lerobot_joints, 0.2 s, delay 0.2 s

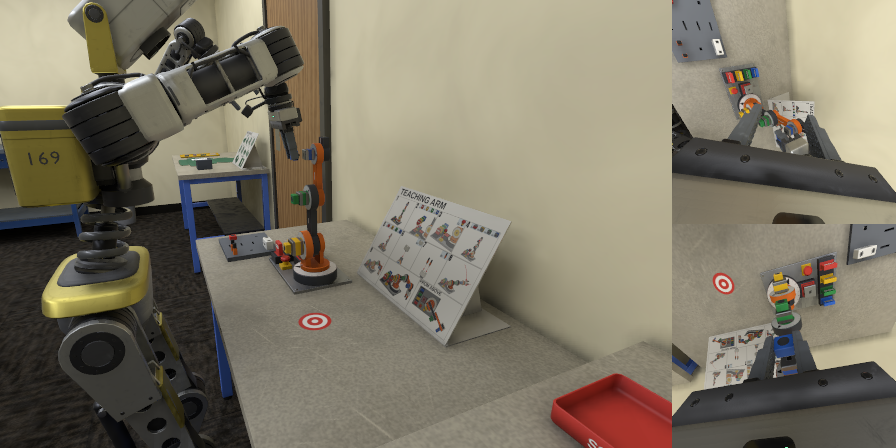R joints 113 -14 -97 68 -77 86 -99, 423 148 1118, 21 -1 -98, 0 100 -1, 25. L joints 122 82 -69 132 -81 101 121, 343 311 1264, 64 0 -77, 72 -33 61, 60. Torso joints 463. Base. Camera 114 -858 1242, 38 88 -29, 92 -40 -1
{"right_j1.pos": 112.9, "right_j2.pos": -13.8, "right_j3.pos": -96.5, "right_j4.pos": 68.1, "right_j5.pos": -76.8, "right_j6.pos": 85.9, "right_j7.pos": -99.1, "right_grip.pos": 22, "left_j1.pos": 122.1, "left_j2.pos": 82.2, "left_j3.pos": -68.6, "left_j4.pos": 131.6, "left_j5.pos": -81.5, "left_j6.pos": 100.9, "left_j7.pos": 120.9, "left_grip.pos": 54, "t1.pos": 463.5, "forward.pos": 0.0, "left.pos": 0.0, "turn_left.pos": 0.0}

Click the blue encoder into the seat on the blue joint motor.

{"right_j1.pos": 112.2, "right_j2.pos": -14.1, "right_j3.pos": -96.6, "right_j4.pos": 65.8, "right_j5.pos": -76.9, "right_j6.pos": 85.9, "right_j7.pos": -101.4, "right_grip.pos": 14, "left_j1.pos": 122.1, "left_j2.pos": 82.2, "left_j3.pos": -68.6, "left_j4.pos": 131.6, "left_j5.pos": -81.4, "left_j6.pos": 100.9, "left_j7.pos": 120.9, "left_grip.pos": 54, "t1.pos": 463.5, "forward.pos": -0.1, "left.pos": 0.0, "turn_left.pos": 0.0}
